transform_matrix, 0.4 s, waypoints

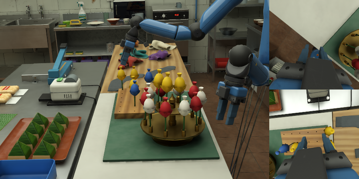R 722 -250 234, 37 3 -93, 9 -100 0, 54. L 333 502 218, 21 12 -97, 50 -87 0, 38. Base. Camera 605 1625 738, 3 -94 -34, -100 -2 -4
right matrix: 0.926 0.088 0.367 0.722 0.083 -0.996 0.031 -0.250 0.368 0.001 -0.930 0.234; gripper: 0.054
left matrix: 0.841 0.498 0.213 0.333 0.483 -0.867 0.120 0.502 0.244 0.002 -0.970 0.218; gripper: 0.038
base: 0.000 0.000 0.000

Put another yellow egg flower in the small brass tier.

right matrix: 0.893 0.174 0.414 0.739 0.158 -0.985 0.073 -0.321 0.420 0.001 -0.907 0.211
left matrix: 0.843 0.495 0.211 0.334 0.480 -0.869 0.121 0.502 0.244 -0.001 -0.970 0.218
